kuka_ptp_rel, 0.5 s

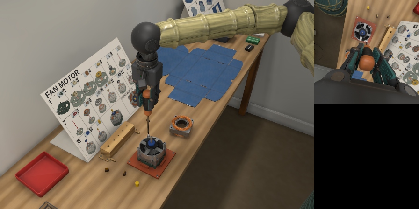R joints 95 62 88 114 -88 -92 138, 673 -316 252, 1 -1 -100, 100 6 1, 27. Torso joints 698. Camera 277 323 921, 36 -64 -68, -87 -50 0

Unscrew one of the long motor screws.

PTP_REL {A1 0.16, A2 0.12, A3 -1.40, A4 0.07, A5 -0.33, A6 1.34, A7 -14.54}
GRIP(0.5)
